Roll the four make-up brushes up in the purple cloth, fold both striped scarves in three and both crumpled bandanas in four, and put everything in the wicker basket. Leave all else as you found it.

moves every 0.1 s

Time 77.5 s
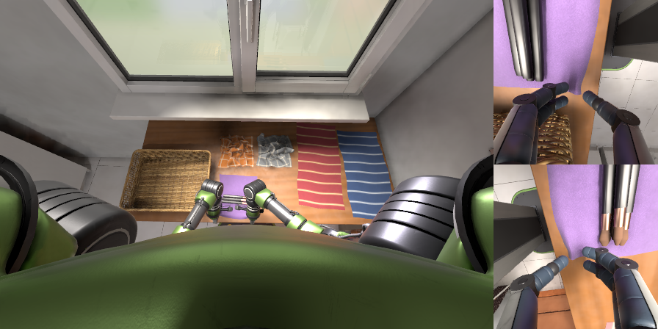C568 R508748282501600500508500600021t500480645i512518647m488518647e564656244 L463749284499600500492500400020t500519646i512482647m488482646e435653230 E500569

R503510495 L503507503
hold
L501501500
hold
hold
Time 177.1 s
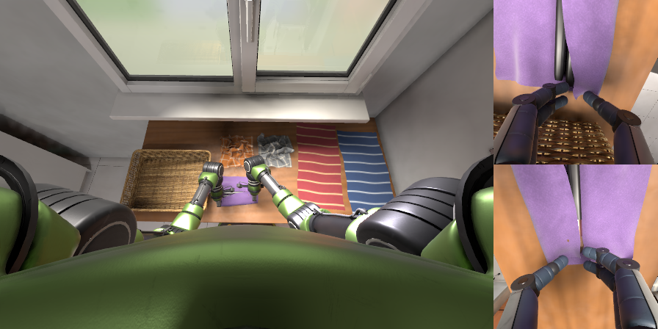C569 R509751311500600497496503600021t500480646i512518646m488518646e548655264 L464751304500600497505497400021t500520645i512482646m488481647e444656249 E500569

R500505499 L500504499499500500500
L500502499
R500501499
hold
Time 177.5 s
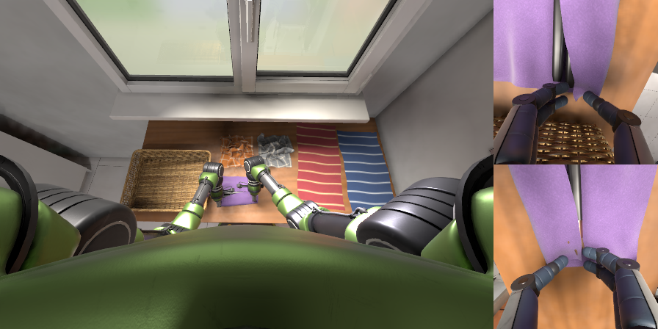C569 R509752310500600496496504600021t500480646i512518646m488518646e547655266 L464752303500600496505496400021t500520645i512482646m488481647e444656250 E500569

hold
R500501499 L500501500
R500502499
R500502500 L500502500
R500502500 L500502499
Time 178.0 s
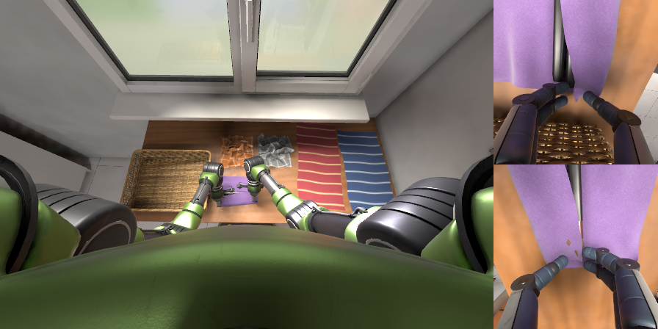C569 R509753310500600496496504600021t500480646i512518646m488518646e547655266 L464753304500600496505496400021t500520645i512482646m488481647e444656250 E500569

hold
hold
hold
Rt500505500i500497501m500497501 Lt500496500i500503500m500505500
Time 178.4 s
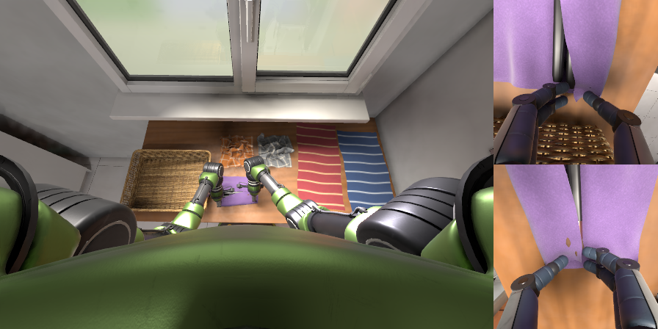C569 R509754311500600496496504600021t500480646i512518646m488518646e547655266 L464753304500600496505496400021t500520645i512482646m488481647e444656250 E500569

Ri500496501m500496501 Li500504500
Rt500505500i500495500m500495500 Lt500496500m500506499
Rt500505500i500494500m500494500 Lt500495500i500504501m500506500
Rt500505500i500494500m500494500 Li500504501m500505500
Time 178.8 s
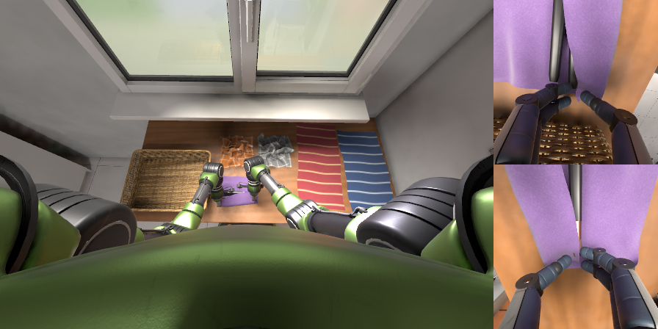C569 R509754311500600496496504600011t500486646i512514647m488514647e547655266 L464753304500600496505496400011t500515645i512486646m488487646e444656250 E500569

Rt500505500i500494500m500494500 Lt500495500i500504500m500505500
Rt500506500i500494500m500494500 Lt500495500i500505500m500505500
Rt500506500i500494500m500494500 Lt500495500i500505500m500505500
Rt500506500i500494500m500494500 Lt500495500m500504500
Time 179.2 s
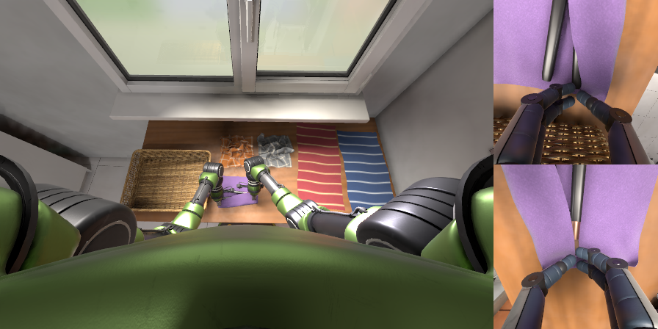C569 R509754311500600496496504600000t500492646i512508647m488507647e547655266 L464753304500600496505496400000t500509645i512491646m488493647e444656250 E500569

Rt500501499i500498499m500494499 Lt500496500i500504500m500503500
Rt500506497i500494497m500495498 Lt500497499i500502499m500503499
Rt500508497i500492497m500495498 Lt500491495i500507497m500508496
Rt500508497m500495497 L501500499t500484491i500512494m500514493
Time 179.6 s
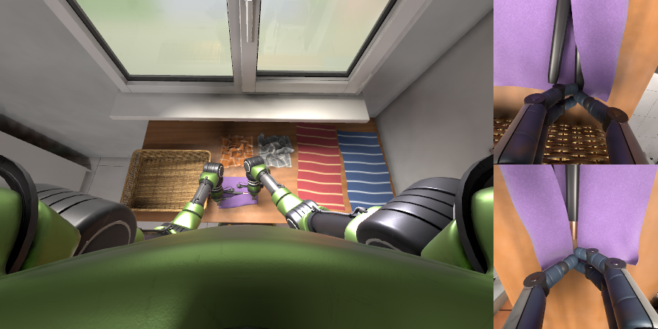C569 R509753311500600496496504600000t500495645i512505647m488503647e547655266 L464753304500600496505496400000t500505645i512495646m488496646e444656250 E500569

Rt500506498m500496498 Lt500484491i500513494m500514493
Lt500492496i500507497m500508496
Rt500506497i500494497m500495497 Lt500499500i500501500m500503499
Rt500507496m500494497 Lt500501501i500499501m500500501
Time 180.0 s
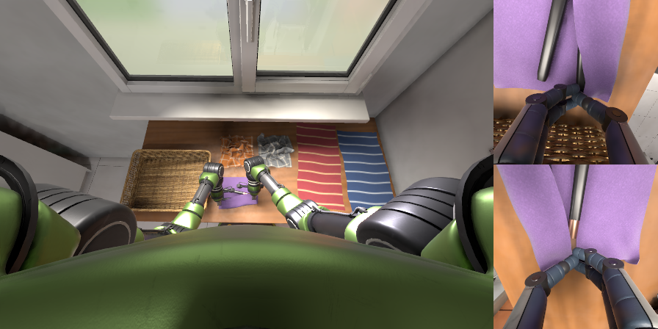C569 R509754311500600496496504600000t500496645i512504647m488503647e547655266 L464753303500600496505496400000t500503644i512497645m488498646e444656250 E500569

Rt500508496i500493497 Lt500501500
Rt500509496i500493497m500493497 Lm500501499
Rm500492497 Lm500502499
hold
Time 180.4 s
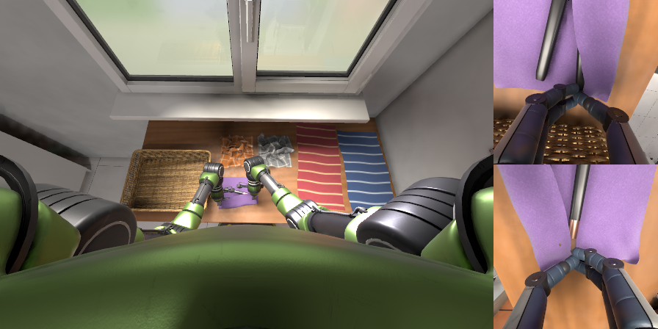C569 R509754311500600496496504600000t500497645i512503647m488503646e547655266 L464753303500600496505496400000t500505644i512496646m488497646e444656250 E500569

Lt500499500
Lt500496499i500502499m500504499
hold
hold
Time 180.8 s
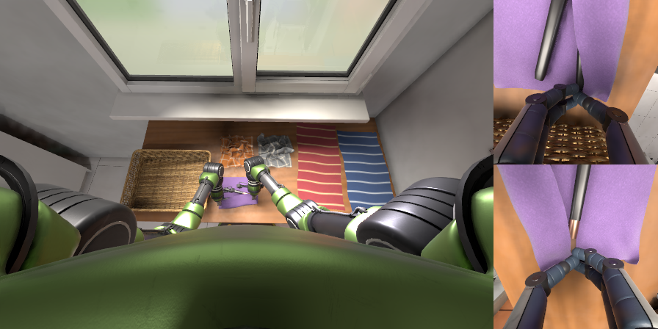C569 R509754311500600496496504600000t500497645i512503647m488503647e547655266 L464753303500600496505496400000t500504644i512496646m488497646e444656250 E500569

Li500502499m500504498
Lt500495498i500503499
Li500504498m500505497
Lt500499500i500501500m500501499
hold
Lt500498499m500503499
Lt500495498i500504499m500505498
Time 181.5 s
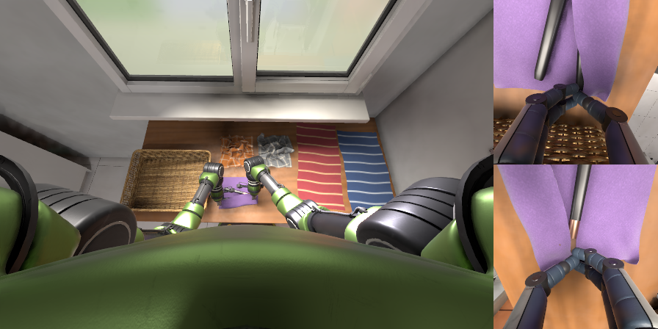C569 R509754311500600496496504600000t500497645i512503647m488503647e547655266 L464753303500600496505496400000t500504645i512496646m488497646e444656250 E500569

Lt500496499i500503499m500504499
Lt500497499
Lt500496499
Lt500496498i500503499m500505498
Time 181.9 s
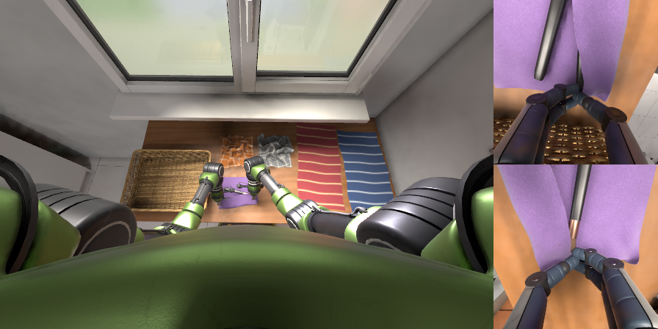C569 R509754311500600496496504600000t500497645i512503647m488503647e547655266 L464753304500600496505496400000t500504645i512496646m488497647e444656250 E500569

hold
hold
hold
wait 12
R501498499t500506497i500495497m500496497 L500498499t500499499i500501499m500502498
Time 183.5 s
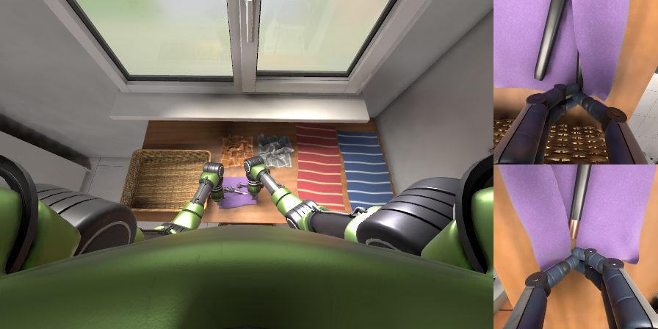C569 R509754311500600496496504600000t500497645i512503647m488503647e547655266 L464753304500600496505496400000t500504645i512496646m488497647e444656250 E500569

R501496499t500495499i500505499m500505499 L500497500t500507500i500493500m500493499
R501493499501500500500t500484500i500515500m500515500 L500494500501500500500t500516501i500485500m500484500
R500491499t500482501i500517501m500517501 L500492500t500517501i500484501m500483501
R500490499i500513501 L500490499
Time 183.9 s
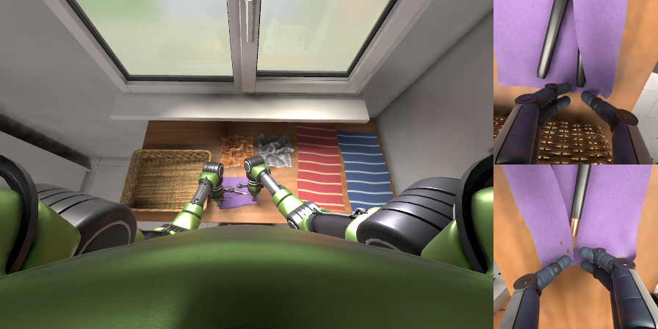C569 R509751310500600497496503600018t500482645i512517647m488517647e548655265 L464751304500600497505497400019t500519645i512483646m488483647e444656249 E500569

R500489499501500500500 L500490499501500500500
R500489498501501500500 L500490499501501500500
R500489497502502500500 L500490499
R500490495 L500490498501502500500
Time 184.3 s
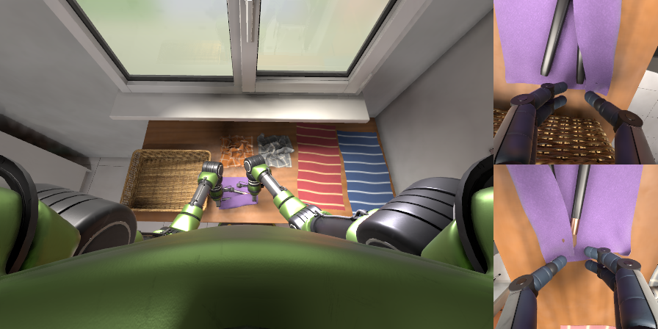C569 R509748310500600499497501600026t500478646i512521647m488521647e549656262 L464748304500600498504498400025t500522645i512479647m488479647e443656247 E500569

R500490494501502500500 L500490498501502500500
R501491493 L501490498
R501492492501501500500 L501491497501501500500
R501493493501501500500 L500493497501501500500
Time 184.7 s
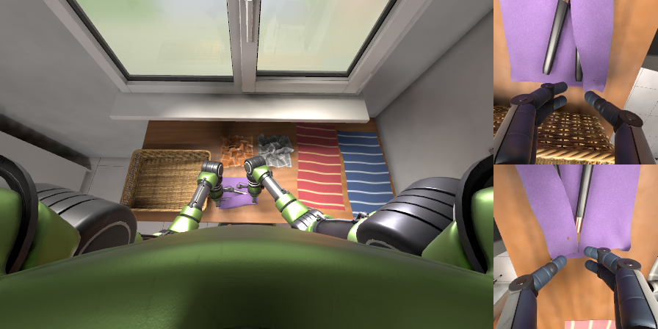C569 R509745308500600500498500600026t500478646i512521647m488521647e551656259 L464745303500600499502499400026t500522645i512479647m488479647e443656245 E500569

R500495494 L500495497501501500500
R500497496
hold
hold
R500499499
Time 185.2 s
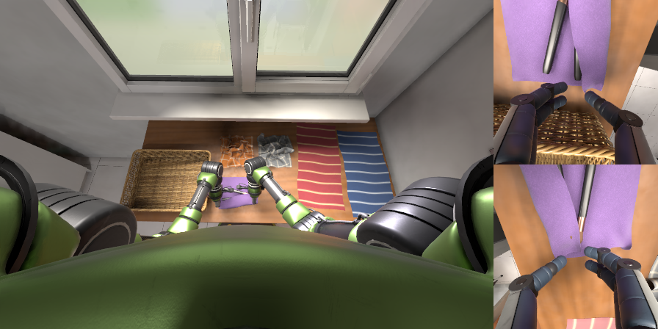C569 R509744307500600500499500600026t500478646i512521647m488521647e552656257 L464744303500600500502500400026t500522645i512479647m488479647e442656244 E500569

hold
L500499499
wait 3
R503499499 L502500499t500499500i500501500m500501500
R505498498501501500500 L503500498t500495498i500505498m500505498
R509497497 L506500497500499500500t500497500i500503500m500503500
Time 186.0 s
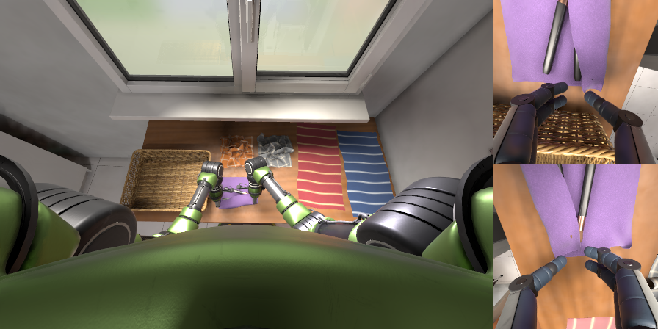C569 R510744307500600500499500600026t500478646i512521647m488521647e553656257 L464744303500600500502500400025t500521645i512480647m488480647e442656244 E500569

R511496496502501500500 L508500496500498500500t500495499i500505499m500505499
R514496496 L510501496500497500500t500489496i500509497m500510497
R514496496502501500500 L510501496500497500500t500498500i500502500m500502500
R515495496502501500500 L510502496500497500500t500504502i500497501m500497501
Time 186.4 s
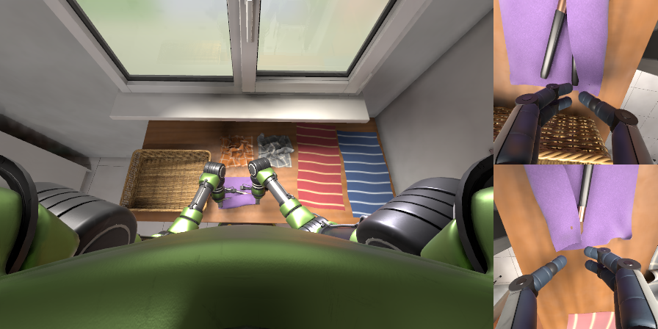C569 R514742306500600502500498600026t500478646i512521647m488521647e555656253 L467744302500600499505499400007t500512643i512488645m488488645e442656244 E500569

R515495495 L511502496500497500500
R515495495502500500500 L512503496
R516495494502500500500 L512504496499498500500
R516495494503500499500 L512505496499498500500
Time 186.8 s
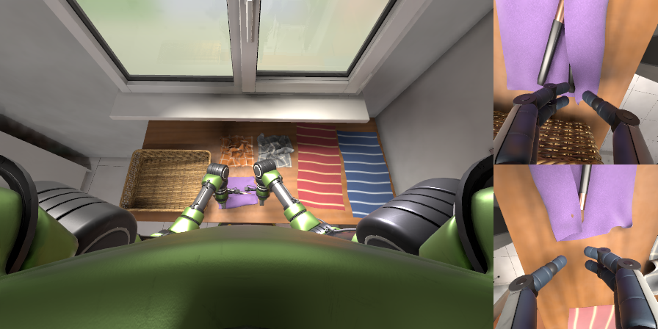C569 R519741305500600504501496600026t500478646i512521647m488521647e558656248 L471745301500600499507499400018t500519646i512483646m488483646e441656245 E500569

R515495493 L511506497499497500500
R513495494502500500500 L508508497
R510496495502500500500 L505509498
R507497497 L502509498
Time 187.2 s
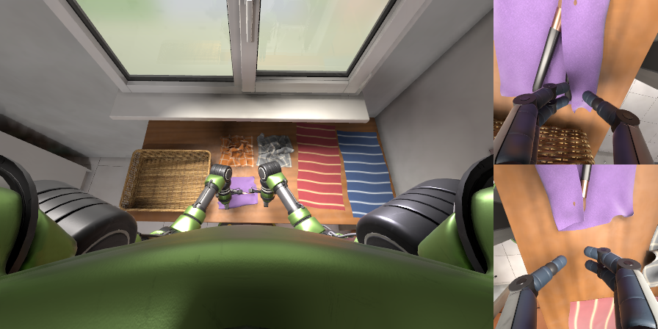C569 R524739303500600507501493600026t500478646i512521647m488521647e560656243 L474748300499600498510498401019t500519646i512483646m488483646e442656247 E500569

R504498498 L501507499500500499500
R503499498 L501505499
hold
hold
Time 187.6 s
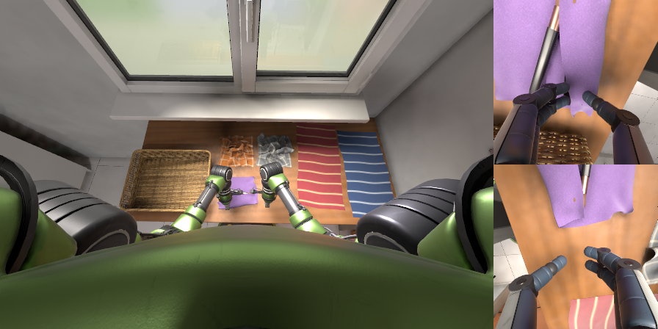C569 R525739302500600507501493600026t500478646i512521647m488521647e560656242 L475750300500600498510498401019t500519646i512483646m488483646e442656248 E500569

hold
L500501499503500500500
L500503498506500500500
L499502498506500500500
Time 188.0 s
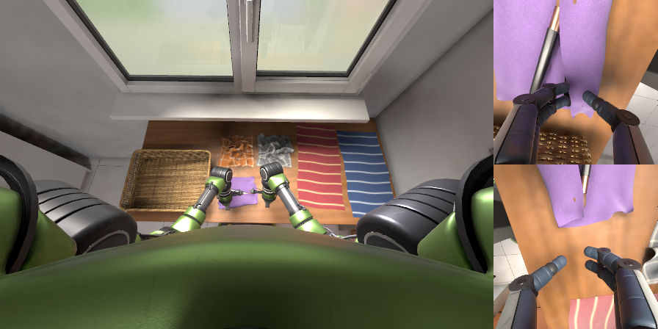C569 R525739302500600507501493600026t500478646i512521647m488521647e560656242 L475751300500600502510502401019t500519646i512483646m488483646e442656246 E500569

L499501498
hold
hold
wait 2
L500501500
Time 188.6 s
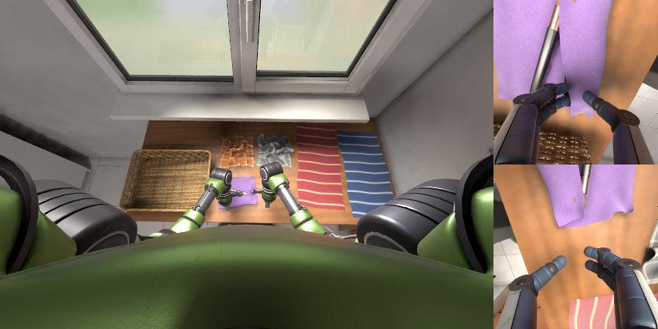C569 R525739302500600507501493600026t500478646i512521647m488521647e560656242 L475751300500600504510504401019t500519646i512483646m488483646e441656245 E500569

hold
L500502500
L500502499
L500503499
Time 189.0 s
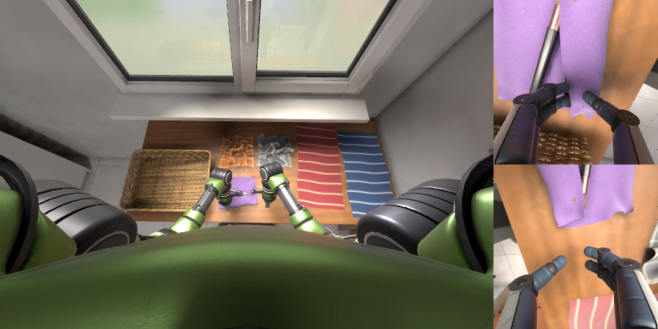C569 R525739303500600507501493600026t500478646i512521647m488521647e560656242 L475751300500600504510504401018t500518645i512483646m488483646e441656245 E500569

hold
hold
hold
Lt500498500i500503500m500503500
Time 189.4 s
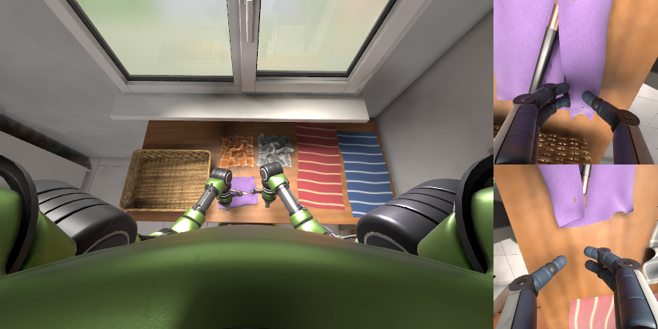C568 R525739303500600507501493600026t500478646i512521647m488521647e560656242 L475752300500600503510503401018t500518645i512483646m488483646e441656246 E500569

Lt500496500i500504500m500505500
Li500504500
Lt500497501i500504500m500505500
L500501499t500497501i500504500m500505500
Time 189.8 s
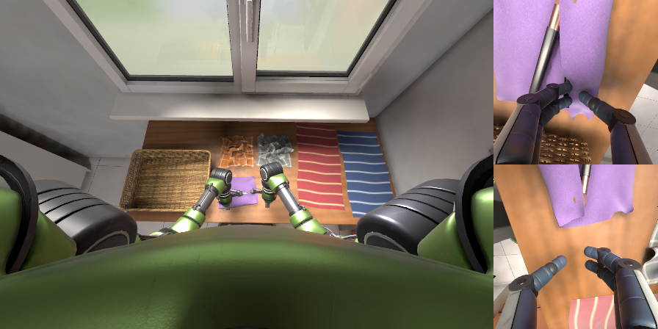C569 R525739303500600507501493600026t500478646i512521647m488521647e560656242 L475752300500600504510503401009t500513645i512486646m488488646e441656245 E500569

Lt500497501i500505500m500505500
Lt500497501i500505500m500505500
L500501499t500496500i500505500m500505500
L500501499t500495500i500504500m500505500
